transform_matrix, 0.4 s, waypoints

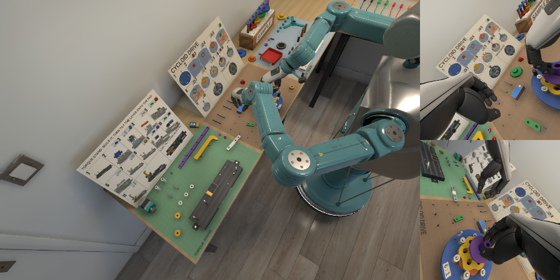R 510 88 116, 0 0 -100, 87 49 0, 13, tips 16 33 124, 24 62 125, 7 61 125. L 571 238 144, 0 0 -100, -96 29 0, 16, tips 15 -31 125, 24 -63 126, 7 -63 126. Base. Camera 283 739 916, 36 -33 -87, -83 -55 -13
right matrix: -0.494 0.869 0.001 0.510 0.869 0.494 0.003 0.088 0.002 0.003 -1.000 0.116; gripper: 0.013; thumb: 0.016 0.033 0.124; index: 0.024 0.062 0.125; middle: 0.007 0.061 0.125
left matrix: -0.291 -0.957 0.004 0.571 -0.957 0.291 -0.001 0.238 0.000 -0.004 -1.000 0.144; gripper: 0.016; thumb: 0.015 -0.031 0.125; index: 0.024 -0.063 0.126; middle: 0.007 -0.063 0.126
base: 0.000 0.000 0.000

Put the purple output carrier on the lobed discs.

right matrix: -0.521 0.853 0.001 0.509 0.853 0.521 0.002 0.086 0.002 0.002 -1.000 0.116; gripper: 0.000; thumb: 0.017 0.043 0.121; index: 0.023 0.057 0.123; middle: 0.007 0.056 0.123
left matrix: -0.288 -0.958 0.005 0.570 -0.958 0.288 0.000 0.238 -0.001 -0.005 -1.000 0.144
base: 0.000 0.001 0.000
